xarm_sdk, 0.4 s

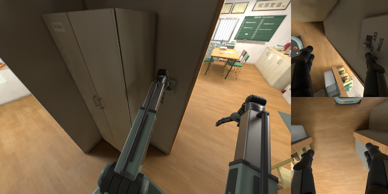R 682 -171 1082, 0 0 -100, 0 100 0, 126, tips 0 -75 146, 12 74 147, -12 74 147. L 657 313 1162, 38 -2 -93, 92 -5 38, 126, tips 0 76 146, 12 -74 147, -12 -74 147. Camera 29 52 1654, 63 48 -61, 60 -80 0
right.set_servo_cartesian([682.5, -170.7, 1081.6, -180.0, 0.0, 179.9])
right.set_gripper_position(850)
right.move_thumb(0.0, -74.9, 145.6)
right.move_index(11.5, 73.6, 146.7)
right.move_middle(-11.5, 73.6, 146.7)
left.set_servo_cartesian([657.5, 313.5, 1161.8, 157.8, 0.1, 86.7])
left.set_gripper_position(850)
left.move_thumb(0.0, 75.8, 145.5)
left.move_index(11.5, -74.1, 146.5)
left.move_middle(-11.5, -74.1, 146.5)

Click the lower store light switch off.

right.set_servo_cartesian([682.1, -170.0, 1081.7, -180.0, 0.0, 180.0])
left.set_servo_cartesian([659.1, 334.1, 1143.6, 157.8, 0.2, 86.8])
left.move_thumb(0.0, 75.2, 145.4)
